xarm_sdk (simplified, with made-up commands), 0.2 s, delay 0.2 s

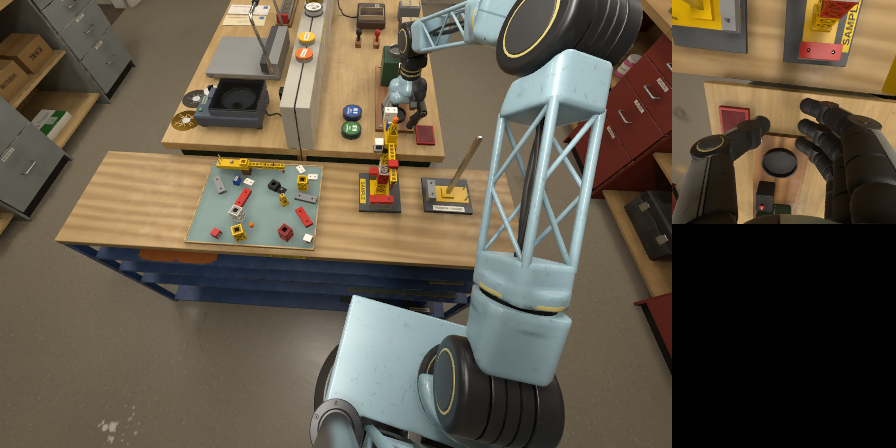R 826 222 1001, -2 -5 -100, -26 97 -4, 37, tips 0 -31 176, 30 29 178, 0 29 178, -30 28 178. Base. Camera 4 222 1701, 47 13 -87, 28 -96 0
arm.set_servo_cartesian([826.1, 222.0, 1001.1, -177.6, -1.9, -165.1])
arm.set_gripper_position(208)
arm.move_thumb(0.0, -31.2, 176.0)
arm.move_index(30.3, 29.0, 177.8)
arm.move_middle(0.0, 29.4, 178.1)
arm.move_ring(-30.3, 28.3, 177.6)
base.move(0.0, 0.0, 0.0)

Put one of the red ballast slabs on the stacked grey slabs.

arm.set_servo_cartesian([785.1, 315.4, 1036.2, -178.4, -1.0, -149.6])
arm.set_gripper_position(205)
arm.move_thumb(0.0, -30.8, 175.6)
arm.move_index(30.3, 29.1, 177.8)
arm.move_middle(0.0, 29.3, 178.2)
arm.move_ring(-30.3, 28.5, 177.6)
